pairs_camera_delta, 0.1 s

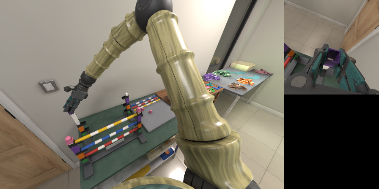R -456 85 593, -57 82 6, -60 -46 66, 26. Base. Camera 744, 0 -82 -57

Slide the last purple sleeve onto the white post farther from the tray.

position x=+0 y=+10 z=+7 rotation rx=+0.0 ry=+0.0 rz=+0.1 grip=-8 | base forward=+0 left=+0 turn_left=+0.0
